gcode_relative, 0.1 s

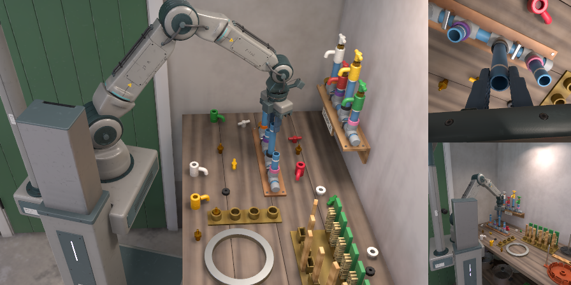R 333 -484 950, 0 -1 -100, -69 -73 1, 22. Base. Camera -893 -564 1898, 75 17 -64, 23 -97 1

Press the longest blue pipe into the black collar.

G91 G1 X-0.1 Y0.0 Z-5.4 A0.0 B0.0 C0.0 S0.9
